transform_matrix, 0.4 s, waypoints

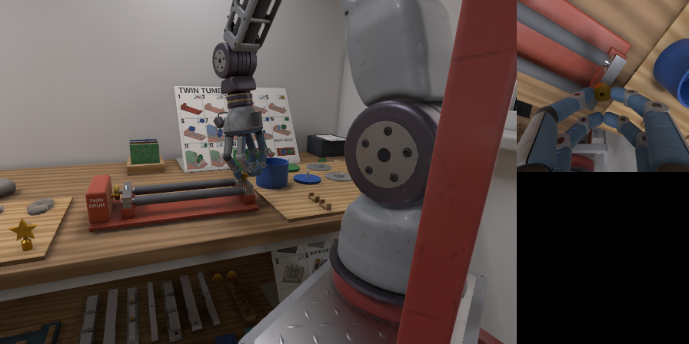R 659 -114 84, -19 0 -98, 1 -100 0, 18, tips 19 -17 147, 18 17 146, -18 7 143, -18 -7 143. Base. Camera 205 420 290, 60 -75 -28, -78 -63 3
matrix: 0.981 0.014 -0.192 0.659 0.014 -1.000 -0.002 -0.114 -0.192 -0.001 -0.981 0.084; gripper: 0.018; thumb: 0.019 -0.017 0.147; index: 0.018 0.017 0.146; middle: -0.018 0.007 0.143; ring: -0.018 -0.007 0.143
base: 0.000 0.000 0.000

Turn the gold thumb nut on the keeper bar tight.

matrix: 0.621 -0.774 -0.122 0.665 -0.759 -0.633 0.150 -0.102 -0.193 0.000 -0.981 0.084; gripper: 0.003; thumb: 0.019 -0.007 0.143; index: 0.018 0.004 0.141; middle: -0.018 0.004 0.142; ring: -0.018 -0.004 0.142
